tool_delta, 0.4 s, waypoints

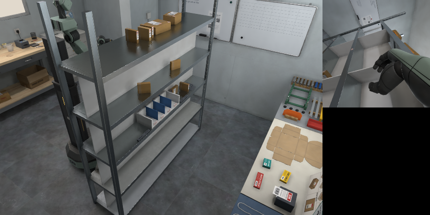R -317 878 2109, 64 73 -25, 67 -36 64, 47, tips 19 23 148, 31 89 150, 8 89 149, -13 48 80. Base. Camera 1440, 0 58 81, 100 -1 0

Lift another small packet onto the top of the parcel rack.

R595487610515526523500t500500500r500500500 B500500500
